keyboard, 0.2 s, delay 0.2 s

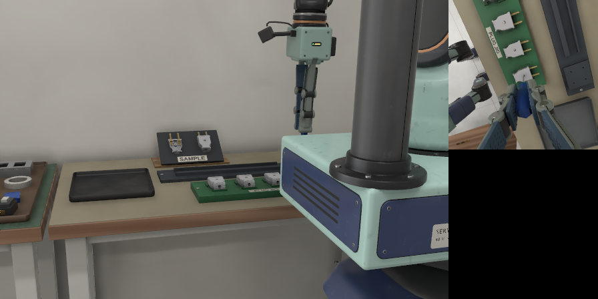R 159 188 974, -1 100 1, -16 -1 99, 16. Base. Camera 1179, 0 25 97, 100 -1 0

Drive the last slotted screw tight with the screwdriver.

> f2 q8 x16
